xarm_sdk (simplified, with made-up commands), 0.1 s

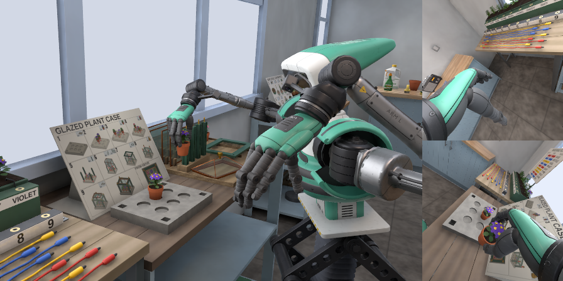R 475 -233 180, -2 15 -99, 53 84 11, 44, tips 15 17 125, 24 75 125, 6 75 125, -10 43 56, -22 42 51. L 300 484 302, 0 1 -100, -91 -42 0, 96, tips 15 12 123, 21 -106 124, 4 -106 125, -13 -107 122, -28 -104 102. Base. Camera 426 1081 550, -4 -96 -26, -100 3 5
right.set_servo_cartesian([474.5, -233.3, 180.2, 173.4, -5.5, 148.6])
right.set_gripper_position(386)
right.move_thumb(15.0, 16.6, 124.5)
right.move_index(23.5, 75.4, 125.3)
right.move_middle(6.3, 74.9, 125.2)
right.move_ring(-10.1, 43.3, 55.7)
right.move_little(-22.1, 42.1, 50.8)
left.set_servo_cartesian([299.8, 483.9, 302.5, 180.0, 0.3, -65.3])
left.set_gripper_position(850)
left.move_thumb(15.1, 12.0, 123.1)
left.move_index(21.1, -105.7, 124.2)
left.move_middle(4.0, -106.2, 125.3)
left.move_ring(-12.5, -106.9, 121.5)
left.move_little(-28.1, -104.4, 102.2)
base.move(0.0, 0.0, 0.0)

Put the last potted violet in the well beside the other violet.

right.set_servo_cartesian([478.9, -188.8, 158.9, 173.0, -5.1, 158.6])
right.set_gripper_position(254)
right.move_thumb(16.1, 31.3, 122.4)
right.move_index(22.6, 67.8, 124.2)
right.move_middle(6.2, 68.6, 123.9)
right.move_ring(-10.2, 43.6, 55.6)
right.move_little(-21.7, 42.1, 50.7)
left.set_servo_cartesian([299.7, 484.1, 302.3, 180.0, 0.3, -65.3])
base.move(0.1, 0.1, 0.0)
